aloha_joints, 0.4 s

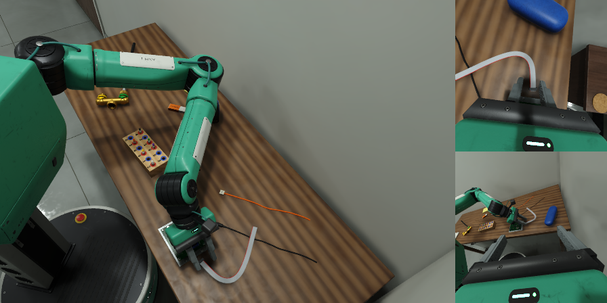R joints 18 57 23 126 -72 87 -4, 454 -336 297, 43 74 -51, 78 -59 -20, 110. L joints 75 27 -90 116 -129 67 48, 532 -34 29, 37 -37 -85, -71 -71 0, 34. Torso joints 513. Camera 619 -308 834, -9 60 -79, 98 19 3
[1.302, 0.473, -1.573, 2.017, -2.250, 1.168, 0.845, 0.31, 0.311, 0.987, 0.406, 2.196, -1.262, 1.512, -0.075, 1.00, 0.513]

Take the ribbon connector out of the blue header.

[1.397, 0.525, -1.519, 2.125, -2.136, 1.239, 0.867, 0.31, 0.314, 0.989, 0.406, 2.196, -1.260, 1.512, -0.073, 1.00, 0.512]
